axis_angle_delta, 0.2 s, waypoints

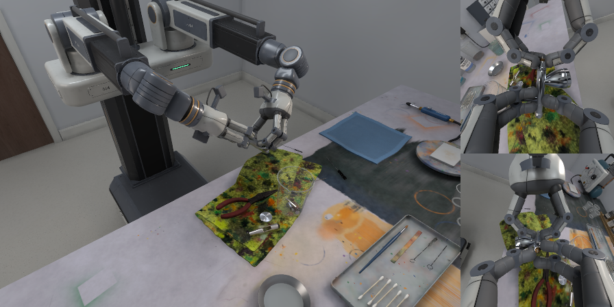R 703 1 128, 23 71 -66, 92 7 40, 0, tips 0 -10 130, 12 12 132, -12 2 127. L 719 34 101, 32 -73 -60, -91 -6 -42, 5, tips 0 15 130, 12 -7 131, -12 -7 131. Camera 1149 -351 543, -65 44 -62, 59 81 -3

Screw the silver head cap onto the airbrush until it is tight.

right position: -0.3 0.1 -0.1; rotation: 0.25 0.70 -0.67 28.9; thumb: 0.0 0.8 -0.5; index: 0.0 -1.0 -0.4; middle: 0.0 0.1 0.0
left position: 0.0 0.0 0.1; rotation: -0.65 0.31 0.69 0.7; gripper: 0.0; thumb: 0.0 -1.8 -1.1; index: 0.0 1.7 -1.3; middle: 0.0 1.7 -1.3
